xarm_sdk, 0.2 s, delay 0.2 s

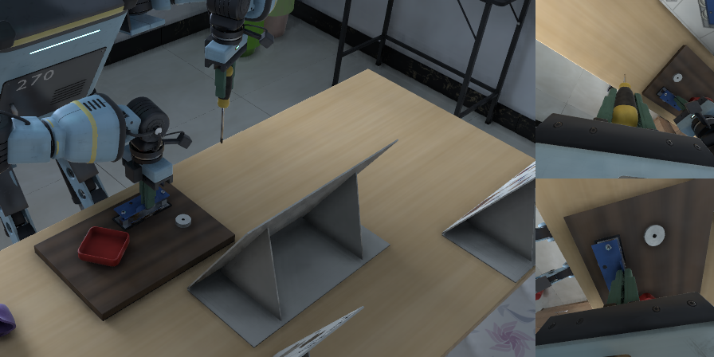R 467 -14 847, 0 -1 -100, 100 0 0, 2. L 436 223 1023, 1 0 -100, 37 -93 1, 29. Base. Camera 1439 -730 1895, -52 58 -63, 70 71 8
right.set_servo_cartesian([467.0, -14.0, 846.7, 179.9, 0.5, 90.0])
right.set_gripper_position(16)
left.set_servo_cartesian([436.1, 222.6, 1022.7, 179.7, -0.2, 21.9])
left.set_gripper_position(224)
base.move(0.0, 0.0, 0.0)

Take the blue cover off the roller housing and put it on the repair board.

right.set_servo_cartesian([504.8, -28.4, 860.8, 179.9, 0.6, 90.0])
right.set_gripper_position(0)
left.set_servo_cartesian([435.9, 222.5, 1023.4, 179.7, -0.2, 21.9])
left.set_gripper_position(0)
base.move(0.0, -0.1, 0.0)
